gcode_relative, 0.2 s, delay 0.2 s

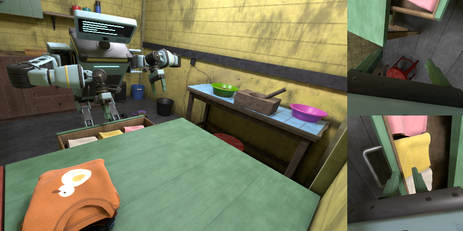R 541 -147 793, 39 1 -92, 92 -1 39, 31. L 544 182 901, 47 -1 -88, -88 1 -47, 97. Base. Camera 1351 -446 1203, -66 63 -41, 65 75 12

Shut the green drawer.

T1 G91 G1 X-21.7 Y1.0 Z-6.5 A-0.3 B-2.9 C0.0 S34.3
